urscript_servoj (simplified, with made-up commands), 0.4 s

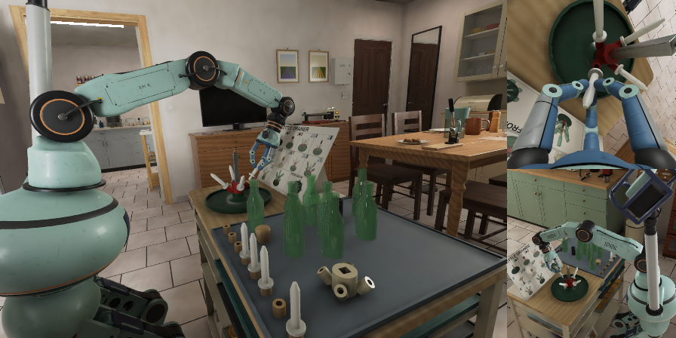R joints 6 57 50 5 92 -103, 532 -35 130, -46 12 -88, -6 98 17, 8, tips 0 -12 146, 11 6 146, -10 6 146. Torso joints 232. Base. Camera -53 -765 344, 59 77 -23, 78 -62 -6
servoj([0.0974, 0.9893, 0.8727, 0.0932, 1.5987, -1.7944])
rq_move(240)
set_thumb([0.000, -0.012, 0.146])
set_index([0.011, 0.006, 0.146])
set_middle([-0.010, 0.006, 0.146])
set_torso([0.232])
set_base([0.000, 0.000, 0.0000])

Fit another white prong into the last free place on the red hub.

servoj([0.0978, 0.9797, 0.9208, 0.0932, 1.5608, -1.7980])
rq_move(255)
set_thumb([0.000, 0.002, 0.138])
set_index([-0.006, -0.005, 0.135])
set_middle([0.007, -0.005, 0.134])
